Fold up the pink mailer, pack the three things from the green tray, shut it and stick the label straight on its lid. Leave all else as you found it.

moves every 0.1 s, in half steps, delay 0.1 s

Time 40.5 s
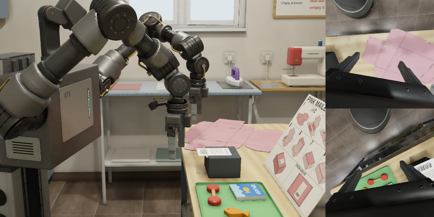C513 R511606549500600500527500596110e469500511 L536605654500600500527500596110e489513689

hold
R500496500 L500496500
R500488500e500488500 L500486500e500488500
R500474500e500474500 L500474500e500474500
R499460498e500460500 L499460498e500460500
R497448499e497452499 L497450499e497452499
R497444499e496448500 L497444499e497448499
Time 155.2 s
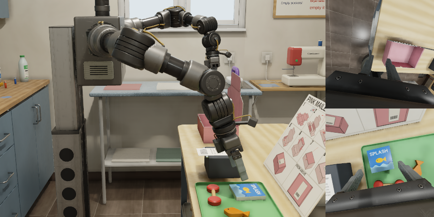C513 R560619535534594503508500400100e480523532 L566586741509597479501479402035e519503799

R527576501
R519556503
R510532502
hold
hold
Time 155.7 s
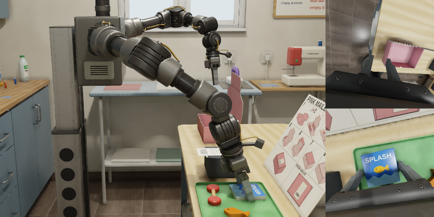C513 R565634536534594503508500400100e491531537 L567586741509597479501479402035e519503799

R500500500500500500492
hold
hold
hold
R500500500500500500492
hold
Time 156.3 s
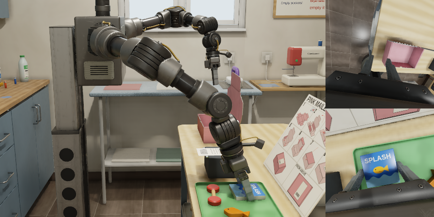C513 R565634535534594503508500400092e491531538 L567586741509597479501479402035e519503799

hold
hold
R500492500500500500492
R500460500
R500430500
R500436500
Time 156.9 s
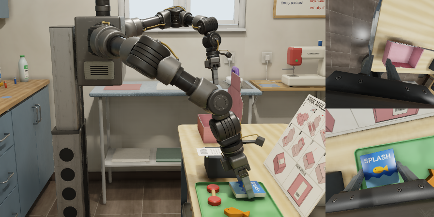C513 R565630535534594503508500400089e490530537 L567586741509597479501479402035e519503799

hold
hold
hold
hold
hold
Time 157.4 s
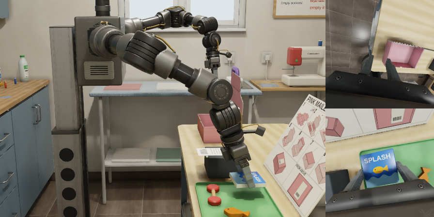C513 R565624535534594503508500400089e488526536 L567586741509597479501479402035e519503799

R498496501
R499494503
hold
hold
hold
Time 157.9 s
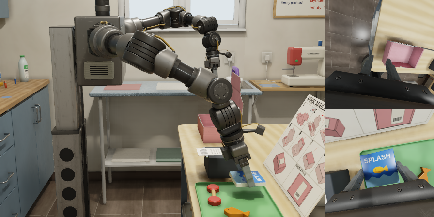C513 R565623536534594503508500400089e487526535 L567586741509597479501479402035e519503799

hold
R497446508
R496398521
R490394563
R481434606
R478472636500502500500
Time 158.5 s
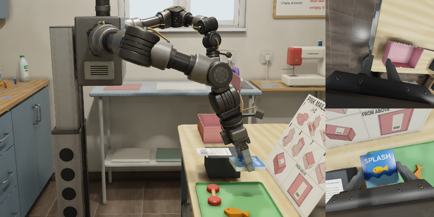C513 R565612538535594502508500400089e483521533 L567586741509597479501479402035e519503799

R480486646
R482496650
R482498650501500502500e568486536
R484500649501502502500
R486500650
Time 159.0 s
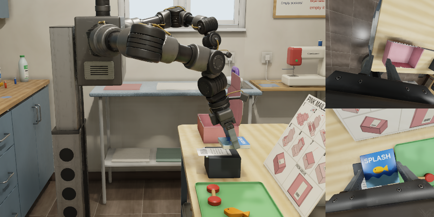C513 R560606570535594502507500400089e490519537 L567586741509597479501479402035e519503799

R488502649
R488504649500502500500e605492587
R488504647e608490604
R488502649e607484621
R491502650
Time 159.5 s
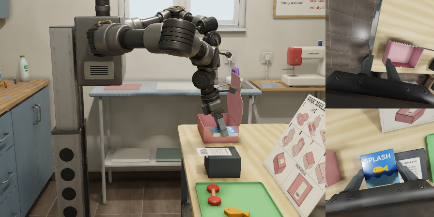C513 R556607609535594501505500400089e514517556 L567586741509597479501479402035e519503799

R495500648500502500500
R503502647
R511502646
R516502648e549500653
R519500649502502499500e535492651
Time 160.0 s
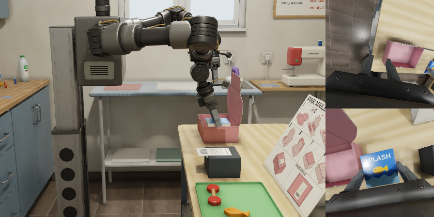C513 R556607644534594501504499400089e535516590 L567586741509597479501479402035e519503799

R520502646e521480654
R520502646e510486653
R522500645e499500644
R519508640e491518635
R519542618
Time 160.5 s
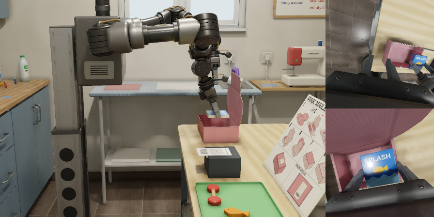C513 R560608677534594501503500400089e540514626 L567586741509597479501479402035e519503799

R516580587
R511604545
R507604517
R504586498
R502562495500500500510
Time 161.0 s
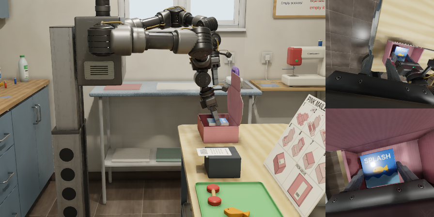C513 R564625699534594501503500400089e536529646 L567586741509597479501479402035e519503799

R502534495500500500509
hold
R499502498
R497490497
R486444497
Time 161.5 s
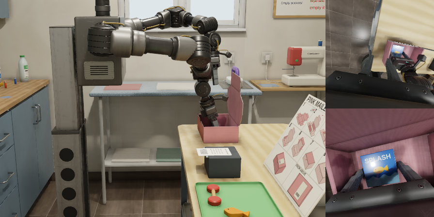C513 R565634699534594501503500400098e536535647 L567586741509597479501479402035e519503799

R472394495
R464366477
R462374449e510388448
R474416405500508500500e511410419
R485460369501518502492e510444398
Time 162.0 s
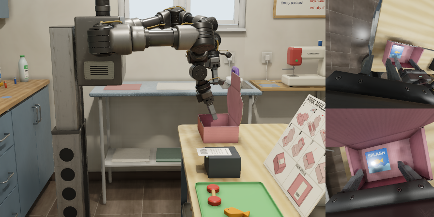C513 R558612695535594501503500400098e538519640 L566586741509597479501479402035e519503799

R491492349502532504500e508476383
R491498345502542504500e500468393
R491498349502548504492e494470400
R489496350502550504500e488474392
R489498350502550504492e483488385
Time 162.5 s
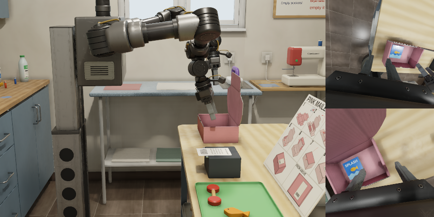C513 R556607662533594494477502403082e539508616 L567586741509597479501479402035e519503799

R488498346502548504500
R485500350502548504492
R479500350502548504500
R477500355502548504492e452496385
R473498353502548504500
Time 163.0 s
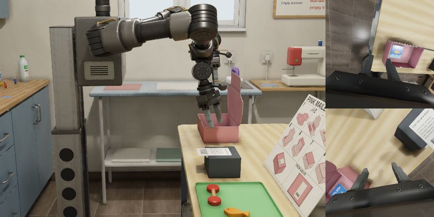C513 R553606626526595484441503419066e532507587 L567586741509597479501479402035e519503799

R474498354502548504492
R471500353502548504500
R474500354503548503495e417506394
R473502353503548503500
R477500355503548503500
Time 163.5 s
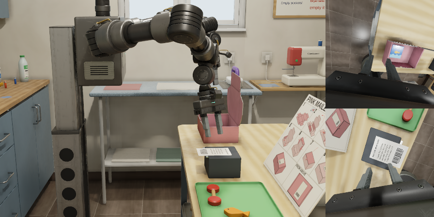C513 R546606591516596478414502449045e516507559 L567586741509597479501479402035e519503799

R476500354501548502500
R478500355501548502500
R482502353502548504500
R485502354502546504500
R486502362502544504500
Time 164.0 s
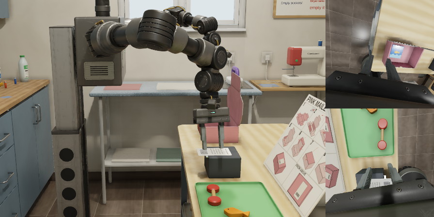C513 R541606556504597477401501487045e495512540 L566586741509597479501479402035e519503799

R489502409500530500500
R496500460
hold
hold
hold
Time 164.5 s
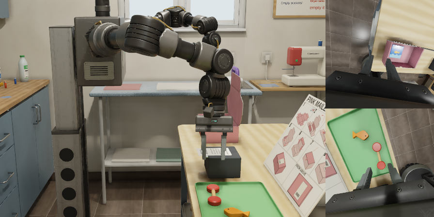C513 R539607536498597478400500508045e488514536 L566586741509597479501479402035e519503799

hold
hold
R501502497
hold
hold
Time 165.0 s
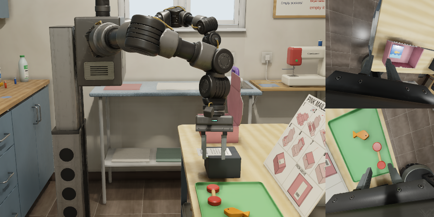C513 R539607537498597477400500508045e488514536 L566586741509597479501479402035e519503799

hold
hold
R501530493500498500500
R502560488500496500500
R501582482501494502500
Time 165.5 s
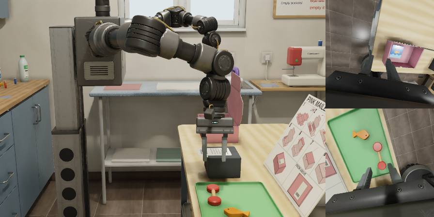C513 R539610536499597477400500507045e488515536 L566586741509597479501479402035e519503799

R503582481500494500500e510548502 Le500498500
R500578480e506554504
R497572484e501552502
R498560486
R500546489
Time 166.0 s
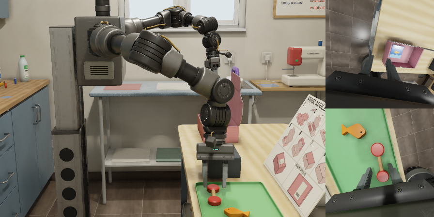C513 R539629532499597477400500504045e491526538 L567586741509597479501479402035e519503799

R499526494
hold
hold
R498498501500500500492
hold
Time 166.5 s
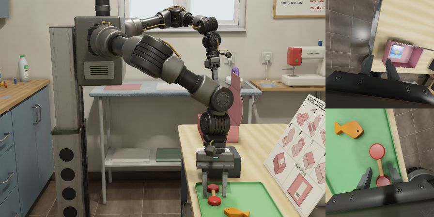C513 R539634531499597477400500504045e492529538 L567586741509597479501479402035e519503799

R500500500
R501500502500500500492
hold
R500500500500500500492
hold
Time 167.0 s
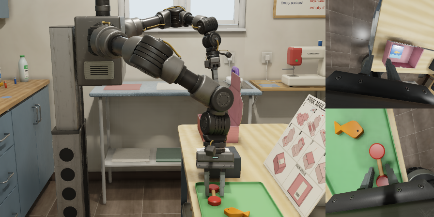C513 R539634531499597477400500504026e492529538 L567586741509597479501479402035e519503799

R500500500500500500492
hold
R500500500500500500493
hold
R500500500500500500495
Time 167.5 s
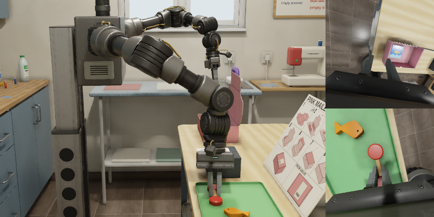C513 R539634531499597477400500505011e492529538 L567586741509597479501479402035e519503799

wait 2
R500494500
R500462500
R500430500
R500436500
R498470501
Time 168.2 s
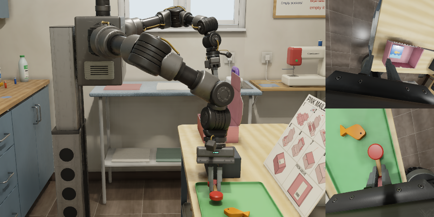C513 R540628530499597477400500504011e490527537 L567586741509597479501479402035e519503799

hold
hold
hold
R501446506500492500500
R502396521500482500500
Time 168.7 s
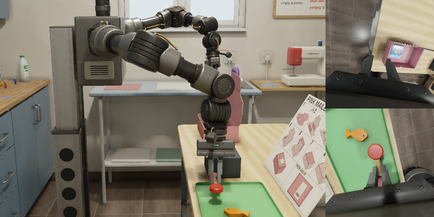C513 R540624530499597477400500505011e489525537 L567586741509597479501479402035e519503799

R513392560500466500500
R519434599500452500500
R527470628500442500500e540480522
R532488639500440500500e556468533
R529496642501440502500e568470542
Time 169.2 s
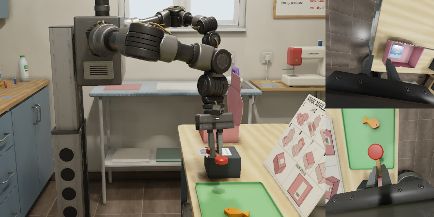C513 R542607547506597478403500475011e489519536 L566586741509597479501479402035e519503799

R523498643501442502500e571478548
R516498643500442500500e570488550
R515500644502442499500e574492560
R515502644502440499500e574494566
R514502642503440501500e572494571
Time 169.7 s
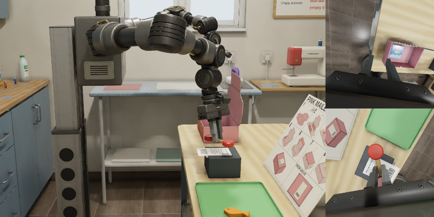C513 R548606581516597482426500432011e506514548 L566586741509597479501479402035e519503799

R515502644500440500500e574496579
R514502642500442500500e570496585
R515502644500442500500
R513502640501442502500
R515502640503442501500
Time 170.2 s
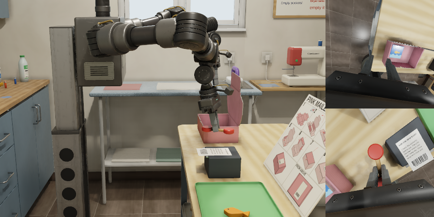C513 R551607615522597492467499406011e524513568 L566586741509597479501479402035e519503799

R518504643502446499500
R521504644502464499500e550502620
R524502646
R526502650500496500500
R526510646
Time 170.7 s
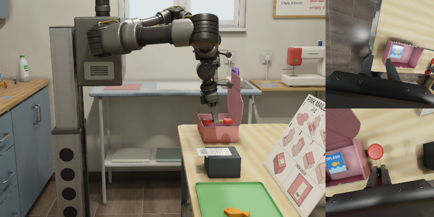C513 R556608649522597500502500400011e536513595 L567586741509597479501479402035e519503799

R522542621
R519580588
R512606547
R509606516
R506588498
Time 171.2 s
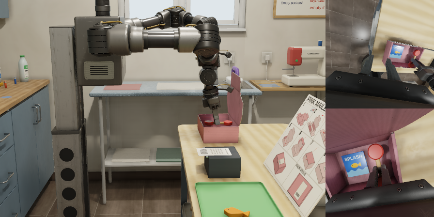C513 R561620676522598500503499400011e540525622 L566586741509597479501479402035e519503799

R502564495501500497514
R500534496
hold
hold
R498490496
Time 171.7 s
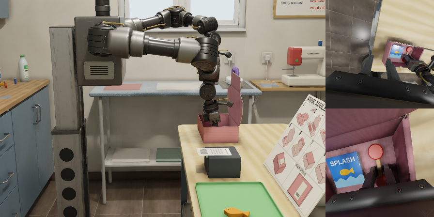C513 R562634676523597500503500400025e539535624 L567586741509597479501479402035e519503799

R488446498
R477398497
R469368485
R467376460e498388455
R475412417e492408425
